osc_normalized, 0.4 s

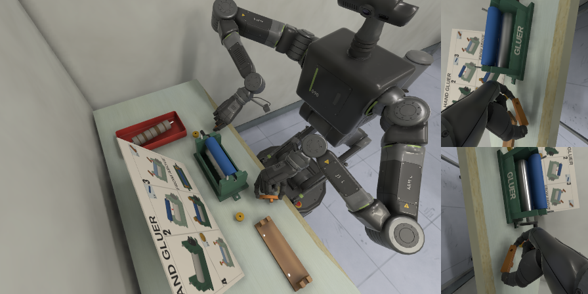R 450 -184 30, 30 -45 -84, 84 54 1, 41, tips 16 8 125, 16 82 125, 6 44 66, -10 40 58, -21 41 53. L 459 179 30, 29 46 -84, -85 53 -1, 40, tips 16 -8 124, 14 -82 125, 6 -44 65, -9 -40 58, -21 -40 53. Base. Camera 740 320 681, -30 -49 -82, -87 48 2

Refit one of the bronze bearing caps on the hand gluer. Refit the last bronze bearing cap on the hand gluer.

[-0.002, -0.008, 0.365, 0.525, 0.154, -0.166, 0.46, 0.000, 0.000, 0.000, 0.000, 0.000, 0.000, 0.000, 0.007, -0.016, -0.004, 0.007, -0.006, -0.003, 0.008, -0.011, 0.002, 0.002, 0.351, -0.543, 0.145, 0.153, 0.46, 0.000, 0.000, 0.000, 0.000, 0.000, 0.000, 0.000, -0.007, -0.013, -0.006, -0.005, -0.004, -0.004, -0.010, -0.011, 0.000, 0.000, 0.000]
